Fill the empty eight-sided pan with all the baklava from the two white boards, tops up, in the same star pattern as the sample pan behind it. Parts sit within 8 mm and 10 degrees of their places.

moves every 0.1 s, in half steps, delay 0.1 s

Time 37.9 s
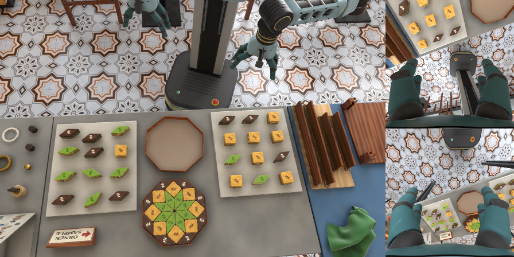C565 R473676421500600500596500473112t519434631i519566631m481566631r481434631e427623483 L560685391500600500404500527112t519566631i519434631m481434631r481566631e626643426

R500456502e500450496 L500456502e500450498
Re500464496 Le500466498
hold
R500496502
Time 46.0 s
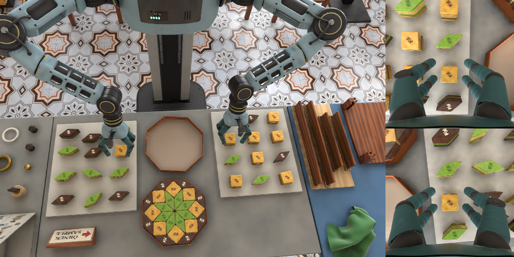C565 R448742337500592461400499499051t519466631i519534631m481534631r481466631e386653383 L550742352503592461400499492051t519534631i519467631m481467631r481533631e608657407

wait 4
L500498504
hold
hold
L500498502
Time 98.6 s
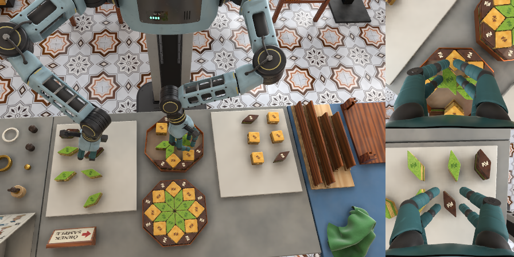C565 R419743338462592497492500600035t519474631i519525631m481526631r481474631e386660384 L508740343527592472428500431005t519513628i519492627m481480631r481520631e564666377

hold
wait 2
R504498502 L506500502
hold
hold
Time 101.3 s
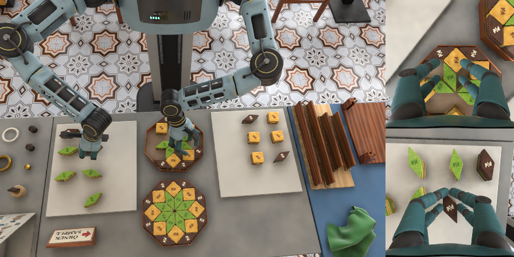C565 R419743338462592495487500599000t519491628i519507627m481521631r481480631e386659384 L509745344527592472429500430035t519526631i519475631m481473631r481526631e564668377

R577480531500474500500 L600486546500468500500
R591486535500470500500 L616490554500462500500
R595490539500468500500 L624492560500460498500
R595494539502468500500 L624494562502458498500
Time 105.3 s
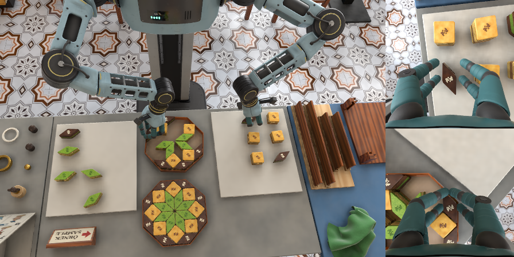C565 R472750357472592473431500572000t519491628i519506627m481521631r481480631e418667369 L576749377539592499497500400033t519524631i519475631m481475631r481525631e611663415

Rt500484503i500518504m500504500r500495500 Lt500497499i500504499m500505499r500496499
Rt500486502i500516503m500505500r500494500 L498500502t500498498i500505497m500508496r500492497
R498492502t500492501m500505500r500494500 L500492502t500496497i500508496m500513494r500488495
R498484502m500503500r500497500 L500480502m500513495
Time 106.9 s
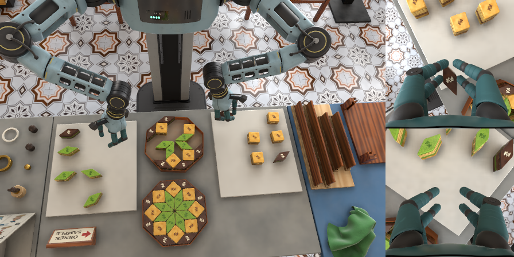C565 R436742348471592475434500575036t519474631i519526631m481526631r481474631e388657381 L545739373537592485462501408006t519513628i519491627m481480631r481521631e598664395

R363502467 L380502490500540502500e406512435
R365502467498506500500 L380502490500542502500e402512444
R367504467 L380504492500540502500e400512452
R373504469498506502500 L386504492498538502500e405512461
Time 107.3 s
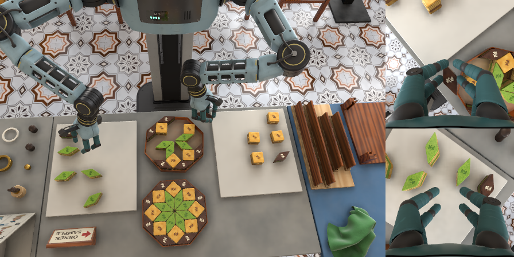C565 R414742342471592476436500577036t519474631i519526631m481526631r481474631e376656394 L525739371533592478442501419006t519513628i519491627m481480631r481521631e583666384

R395504474 L408504495498532502500
R423502481500504502500 L434504496498524502500
R458500492 L464502499500514502500
R482498497 L484502501
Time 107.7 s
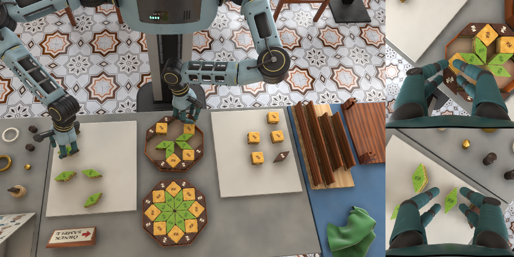C565 R397743337470592476438500579036t519474631i519526631m481526631r481474631e371656402 L510740370528592472429500430006t519513628i519491627m481480631r481521631e569668379

R496498500
hold
hold
hold
hold
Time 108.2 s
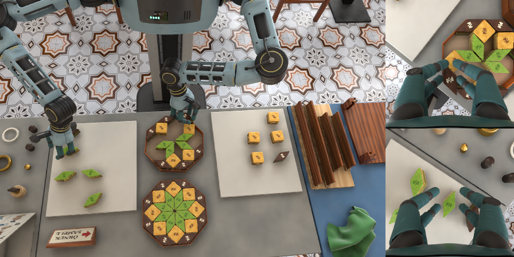C565 R396743337470592476438500579036t519474631i519526631m481526631r481474631e371656403 L509740370527592472428500431006t519513628i519491627m481480631r481521631e567668378

R506498502 L504498502
hold
hold
hold
L502500502
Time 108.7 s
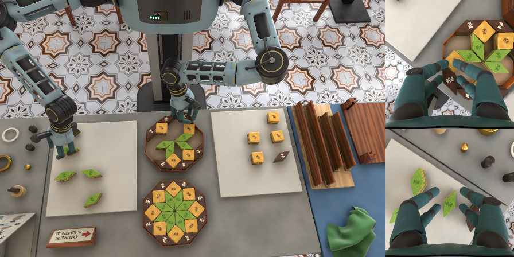C565 R396743337469592476438500579036t519474631i519526631m481526631r481474631e371656403 L509740370527592472428500431006t519513628i519491627m481480631r481521631e567668378

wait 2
R500504502t500499500i500501500m500501500r500499500 L502506506500498500500
R500512502498502500500 L502512508500496500500
R500520502 L502528506
R500526502 L502540504
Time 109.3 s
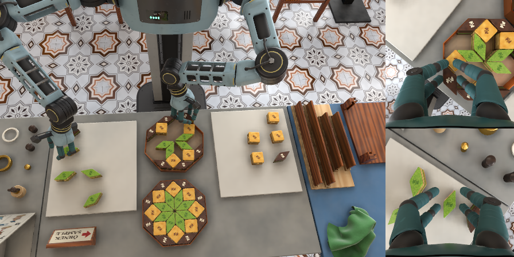C565 R396744337469592476439500579037t519473631i519526631m481527631r481473631e371656402 L509741370528592472429500430006t519513628i519491627m481480631r481521631e567669378

R500526502 L502544502
R502522502 L502540504
R502516502500500500500 L502528502
R502510502t500506500i500494500m500494500r500507500 L502518504m500512496
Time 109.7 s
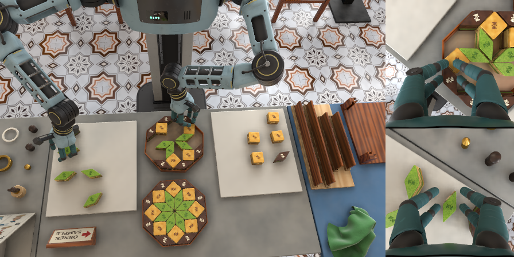C565 R396749337469592476439500579038t519473631i519527631m481527631r481473631e372657401 L509748370528592473429501429006t519513628i519491627m481480631r481521631e566672379

R502506502t500512500i500488500m500488500r500513500 Lt500503501i500496502m500508498r500492498
Rt500509500i500491500m500490500r500509500 L502504502t500509502i500489503m500500499r500499500
Rt500504499i500493498m500493498r500507498 Lt500512502i500484503m500495500r500504500
Rt500503498i500492497m500490496r500510496 Lt500510501m500494500r500505500
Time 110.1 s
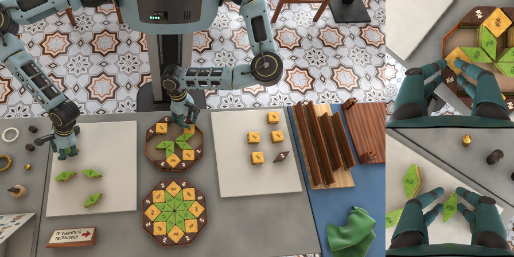C565 R396750337469592476439500579019t519483631i519518631m481522632r481479632e372658400 L509750371528592472429500429016t519518630i519485629m481479631r481522631e566673379

R500490502t500504498i500490496m500486495r500513495 L500494502t500506501i500491501m500494500r500505500
R500480502t500504498r500513495 L500484502i500496501m500497501r500503501
R502462502i500495498 L500470502m500499500r500501500
R506450504i500498499 L504462502
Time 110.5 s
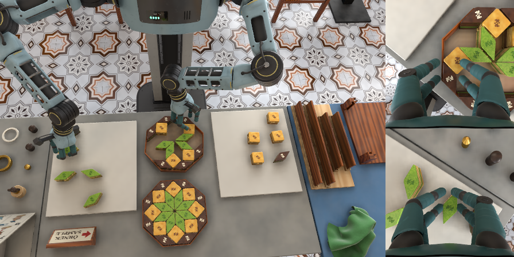C565 R396748337469592476439500579006t519486629i519509628m481521631r481480631e372657401 L509749370528592473429500429035t519526631i519475631m481474631r481527631e566673379

R522450505500496500500 L520464495500508500500r500499500
R544456510500490500500 L539470485500516500500
R579470515500480500500 L567480472500530500500
R605480520500474502500 L591486463500540500500
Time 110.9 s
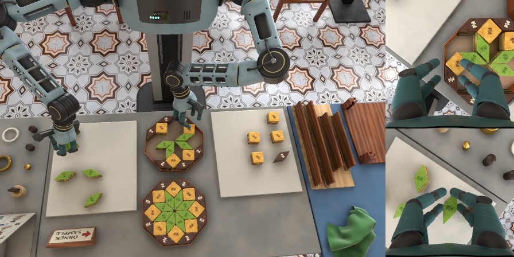C565 R400741338470592475437501577005t519487628i519508627m481521631r481480631e371656403 L512743369526592471425500433036t519526631i519474631m481474631r481526631e569669379

R623488522500470500500e530496449 L607492458500546500500
R629492525500468500500e540494439 L612492456500550500500
R631494525500468500500 L612494456500550500500
R631496527500468500500 L610494456500550500500
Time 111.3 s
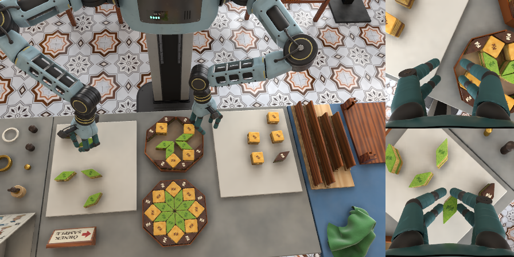C565 R419739341474592470425500566005t519487628i519508627m481521631r481480631e375655396 L529742362518592466411500455036t519526631i519474631m481474631r481526631e587662386

R631496527502468500500 L611496458498550500500e595458589
R631498527502466498500 L610496456498550500500e586474597
R631498525500466498500 L613496458498550500500e578490605
R631498527500468498500 L613498458500550500500e568502606
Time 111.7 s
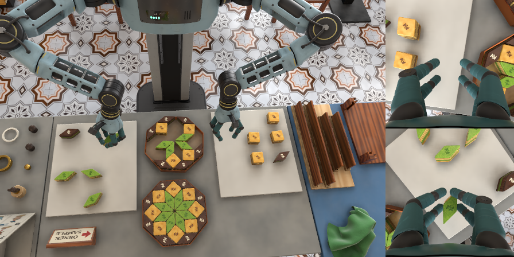C565 R441739345480592466414500551005t519487628i519508627m481521631r481480631e384655385 L546742354507592462402500481036t519526631i519474631m481474631r481526631e603655400

R631498527500468498500 L613498458500550500500e554508598
R631500527500468498500 L612500456498552500500e539502581
R629502527500466500500 L612500456498552498500
R629502527500466500500 L610500456498552498500
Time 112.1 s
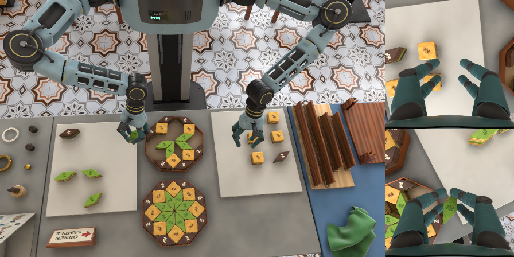C565 R462739349486592463406500535005t519487628i519508627m481521631r481480631e398657375 L564742347496592462400499510036t519526631i519474631m481474631r481526631e613656416

R631502525500466498500 L611500458498550500500
R629502527500468498500 L611502458498550500500
R629502527500468498500 L609502458498550500500
R621504528500468498500 L605502460498548498500
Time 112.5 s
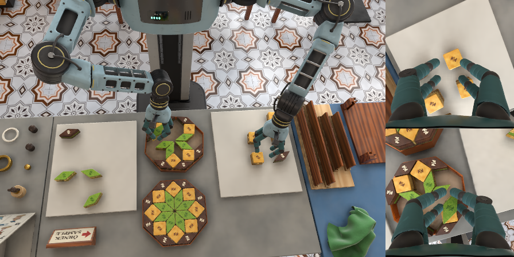C565 R484739353493592462401499517005t519487628i519508627m481521631r481480631e414660368 L582742340485592465407499537036t519526631i519474631m481474631r481526631e615655423

R599504522500474498500e582508491 L583500469498540498500
R571502515500480498500 L559498478498530500500
R540500511 L532498489498518500500
hold
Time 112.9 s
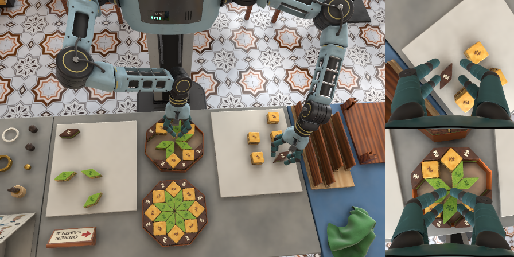C565 R500740356498592461400499503005t519487628i519508627m481521631r481480631e429662366 L596743335478592468417499556036t519526631i519474631m481474631r481526631e615656421

hold
hold
hold
hold
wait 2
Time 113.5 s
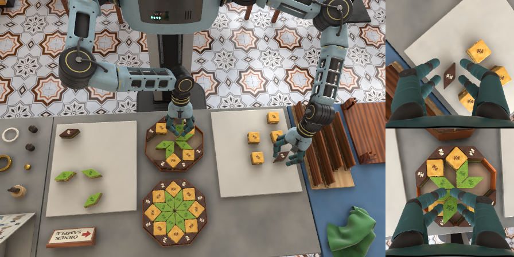C565 R501740356499592461400500502005t519487628i519508627m481521631r481480631e431662366 L597743335477592468418500558036t519526631i519474631m481474631r481526631e614656420

R494500500 L496496502
hold
hold
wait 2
R498504502500504500500 L498506500t500501500i500499500m500499500r500501500
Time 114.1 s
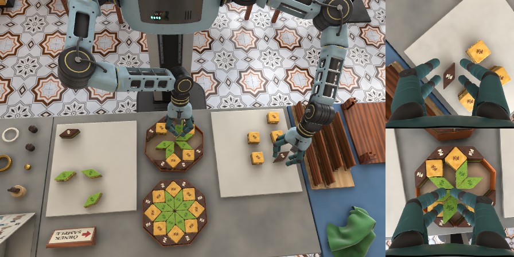C565 R501740356499592461400500502005t519487628i519508627m481521631r481480631e430662366 L597743335477592468418500558036t519526631i519474631m481474631r481526631e614656420

R498510502500506500500 L500512500
R498520502500506500500 L500522502
R498528502 L500526502500498498500
R498528502 L498526502
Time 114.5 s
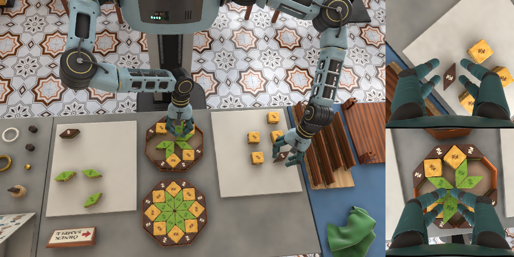C565 R501742356498592461400500504005t519487628i519508627m481521631r481480631e431663366 L597745335477592468418500558037t519527631i519473631m481473631r481527631e614657419

R498524502 L498522502
R498516502 L498516502500500500500
R498510502i500501500m500487496 L498510502t500494500i500506500m500505500r500494500
R498506502t500497501i500505501m500491497r500508497 L498506502t500488500i500512500m500511500r500488500
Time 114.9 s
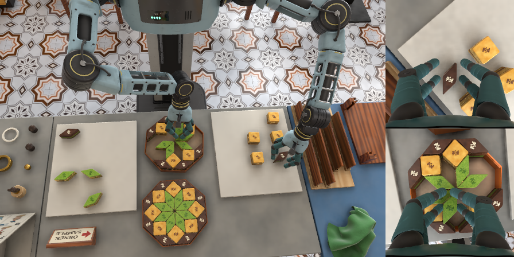C565 R501746356498592461400500505005t519487628i519508627m481521631r481480631e432665367 L597749335478592468418500557037t519527631i519473631m481473631r481527631e613658418

R498504502t500491502i500512503m500499499r500500499 Lm500511500
Rt500488503i500516504m500504500r500495500 Lt500497499i500505499m500504499r500495499
Rt500490502i500514503m500505500r500494500 L498498502t500498498i500506497m500508497r500492496
R498492500m500505500r500494501 L498490502t500496497i500508495m500513495r500487494
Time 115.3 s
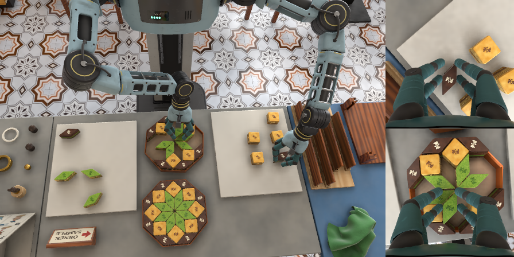C565 R501747356498592461400500505025t519478631i519519630m481523631r481478631e432666367 L597750335478592468418500557017t519517631i519484631m481478631r481521632e613658417

R498484500m500503500r500495501 L498480502i500508496r500487495
R498470500m500501500 L498462502t500497499
R494462500r500500499 L496450502i500502500
R484468491500502500500r500501500 L482448507500492500500
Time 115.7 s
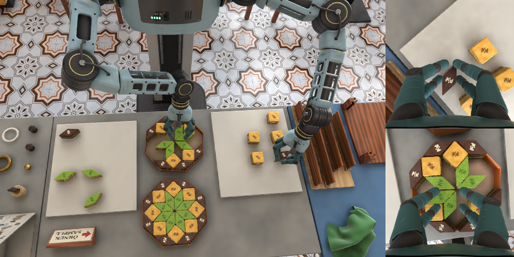C565 R501744356498592461400500505035t519474631i519525631m481526631r481473631e432665367 L597746335478592468418500557005t519513628i519491627m481479631r481520631e614658419

R467480475500506500500 L466456509500484500500
R444490454500508500500 L443470516500470500500
R424494437500510500500 L421482521500460500500
R409496427500512500500 L409488523498454500500
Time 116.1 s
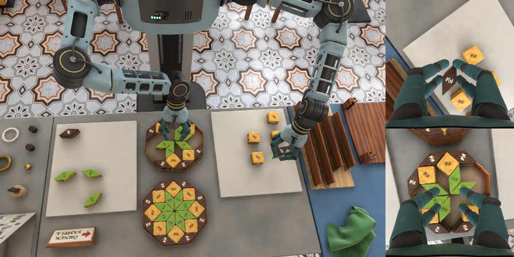C565 R495741351497592461400500508035t519474631i519525631m481526631r481474631e427662366 L592740336481592466412500548005t519513628i519491627m481479631r481520631e615655422

R405496423498512500500 L403492528498452500500
R403496421498514500500 L401492528498450500500
R405498421498514500500 L401494528500450502500
R405498421500514500500 L403494528500450502500
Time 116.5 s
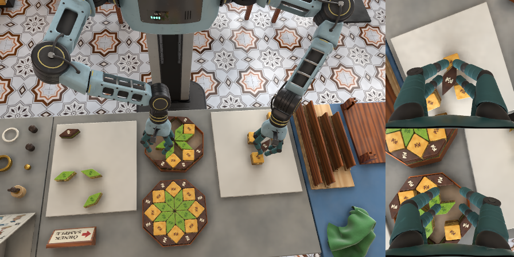C565 R480740339494592462401500515035t519474631i519525631m481526631r481474631e415660368 L577739340492592462403501523005t519513628i519491627m481479631r481520631e615655422

R403500421500514500500e449486518 L403496528500450502500m500512496
R403500421500512500500 L403498530498450500500
R403500421498512500500 L403498530498450500500
R403500421498512500500 L403498530498450500500
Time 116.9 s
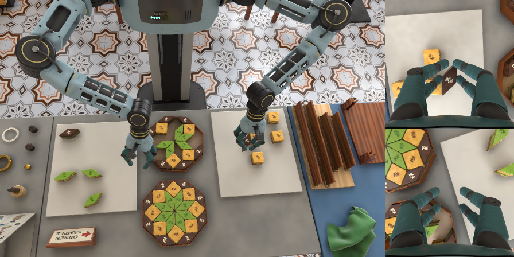C565 R465741325492592463402500522035t519474631i519525631m481526631r481474631e405658371 L561739344502592461400501496005t519513628i519491627m481479631r481520631e612655414

R405500421498514500500 L403498530500448502500
R405502421500514500500 L403500532500448502500e433516412
R405504421500514500500 L403502532500450500500
R405504421498514500500 L403502532500450500500
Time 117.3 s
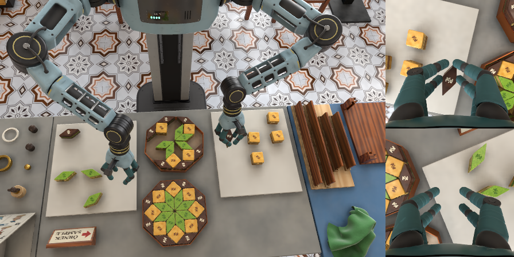C565 R450741312489592463404500529035t519474631i519525631m481526631r481474631e400658374 L546739349513592463405500468005t519513628i519491627m481479631r481520631e604658401

R405504421498512500500 L403502532500450500500
R407504423498512502500 L405504533500450500500
R411504427498512502500 L409504531500454500500
R428504441498510500500 L425504527500462500500
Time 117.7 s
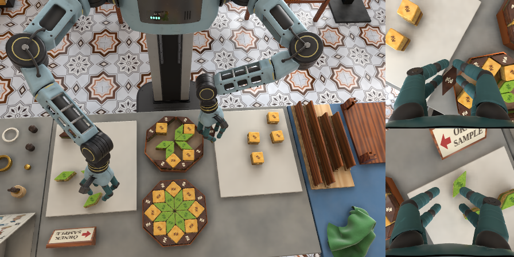C565 R435742299486592464407500536035t519474631i519525631m481526631r481474631e399659374 L531740354523592468418500443005t519513628i519491627m481479631r481520631e590662389

R446502458498508500500 L445502520500472500500
R471500477 L468500513
L486500509
hold
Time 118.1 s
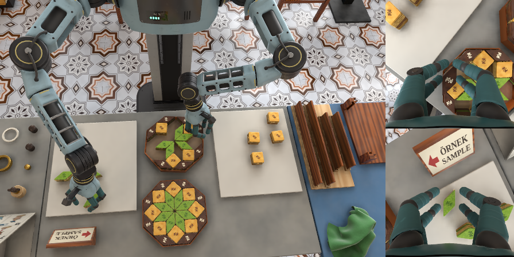C565 R426743292485592465408500540035t519474631i519525631m481526631r481474631e400661374 L522740356528592472428501431005t519513628i519491627m481479631r481520631e580666383

hold
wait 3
L502500500
R504496504 L504500500
hold
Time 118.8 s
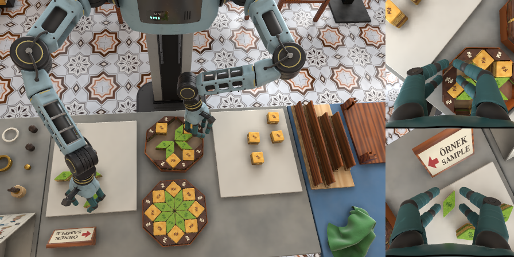C565 R426743292485592464408500540035t519474631i519525631m481526631r481474631e401662374 L522740356527592472428501431005t519513628i519491627m481479631r481520631e579667382

hold
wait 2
R500506502t500499500i500502500m500501500r500499500 L502504500
R502514502500502500500 L504512500498502502500
R502522502 L502528500
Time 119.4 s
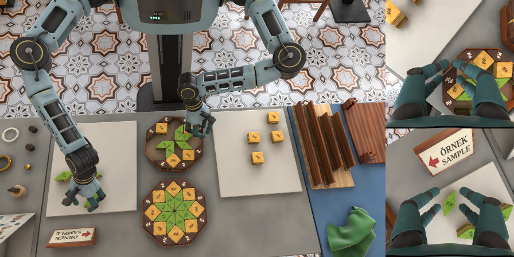C565 R426743292485592464408500540035t519474631i519526631m481526631r481474631e401662374 L522740356527592472428501431005t519513628i519491627m481479631r481520631e579667383

R502526502 L502540502500502500500
R502526502 L502544502500502500500
R500522502 L500540502
R500516502 L500528502
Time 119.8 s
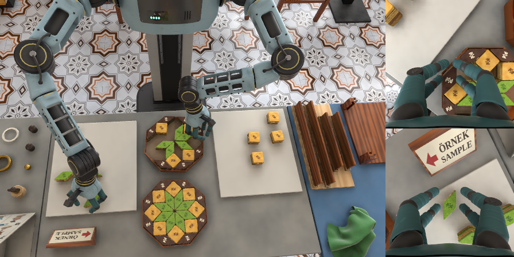C565 R426747292485592465409500541038t519473631i519527631m481527631r481473631e402664373 L522746356527592472427500432005t519513628i519491627m481479631r481520631e579669383

R500510502t500506500i500494500m500494500r500507500 L500518502r500488496
Rt500512500i500488500m500488500r500512500 Lt500503501i500496501m500508498r500492498
R502504502m500488500 L502504502t500509502i500489503m500501500r500500499
Rt500503499i500496499m500495499r500505499 Lt500512502i500484503m500496500r500506500
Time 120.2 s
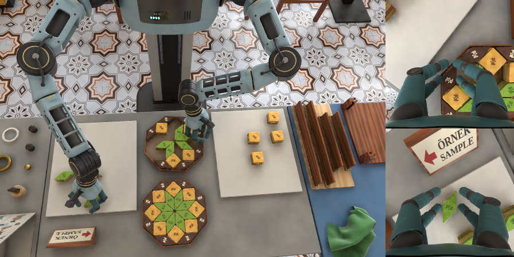C565 R426750292485592465409500541029t519478631i519523631m481523631r481478631e403665373 L522750356527592471427500432006t519513629i519491628m481479631r481520631e578671383

R502500502t500502498i500495497m500492496r500509496 Lt500510502i500486503m500495500r500506500
R502492502t500503497i500492496m500487494r500513494 L500494502t500506501m500495500r500506500
R500480502t500504498m500487495r500513495 L500484502m500497500r500503500
R500462502t500503499 L500470502m500499500r500501500
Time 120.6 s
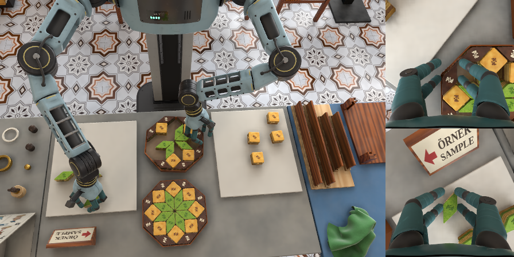C565 R426750292485592465409500541014t519485629i519515629m481521631r481480631e403665373 L522750356527592471427500432033t519525631i519476631m481475631r481525631e578671383

R502448506 L504462502
R515448517500492502500i500499500 L518462501500504500500
R533456533500484502500e478466509 L536470501500508500500t500506500i500493500m500494500r500505500
R558470554500472500500 L564478502500514500500t500508500i500492500m500493500r500507500e559470528
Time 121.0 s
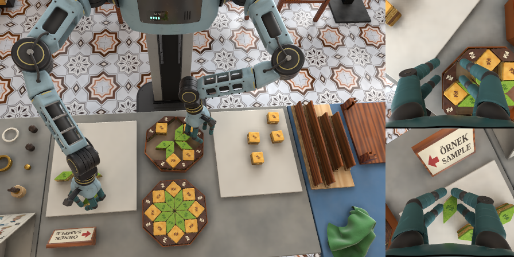C565 R427743292485592464408500540006t519487628i519510627m481521631r481480631e401662374 L523745356526592471426500432035t519526631i519475631m481474631r481527631e580669383

R579480573500462500500 L586486501500518500500e578466543
R591490587500456500500 L600492500500522500500e586468557
R595492591502454500500 L606494500500522500500e586468567
R597496593502452500500 L606494500500524500500
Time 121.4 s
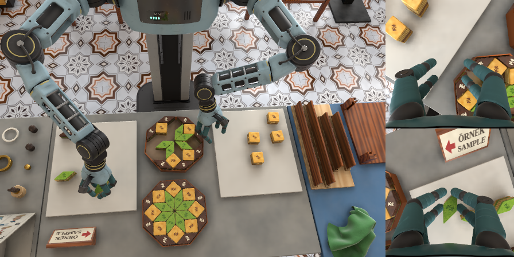C565 R438739302491592461403500522006t519487628i519509627m481521631r481480631e396657376 L535742356523592469420500439049t519533631i519468631m481467631r481533631e591664389

R597496593502452498500 L606496500500522500500
R598498595502452498500 L606496500500524500500
R598498595502452498500 L606498502500524498500
R598500595502450500500 L606498502500524498500
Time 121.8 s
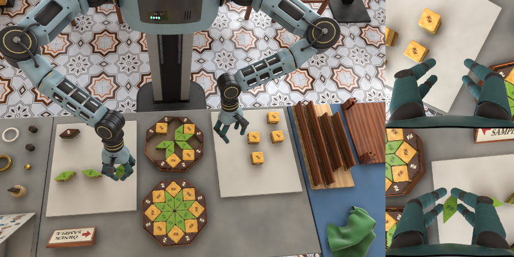C565 R453739316501592460400500496006t519487628i519509627m481521631r481480631e394656377 L552742355519592466413499450050t519533631i519467631m481467631r481533631e605659403

R598500595502450500500 L606500500500522498500
R596502595500452500500e529502483 L608500500500522500500
R596502597500452498500e535502481 L608502500500522500500
R596504597500452498500e539500479 L606502500498524500500
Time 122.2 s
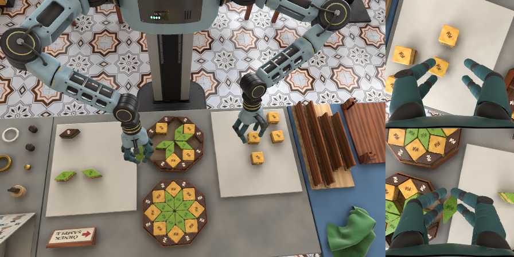C565 R469739331511592463405499469006t519487628i519509627m481521631r481480631e397656375 L569742355514592464407500462050t519533631i519467631m481467631r481533631e614657419

R596504597502452498500 L606502500498524498500
R593504593502452500500 L604502502500524498500
R587504589502454500500 L598504500500522498500
R571504573502462500500 L580502501498518500500
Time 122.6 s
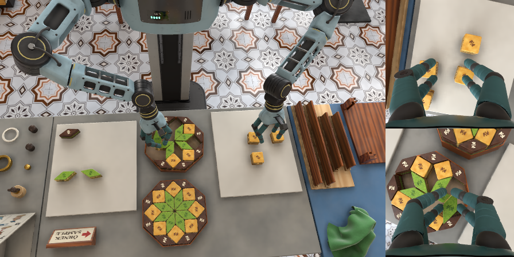C565 R485739347521592467416499445006t519487628i519509627m481521631r481480631e404657371 L586742355509592462403500475050t519533631i519467631m481467631r481533631e618657434

R552502554500472498500 L558502502498512500500
R529502533500484498500 L534500503
hold
hold
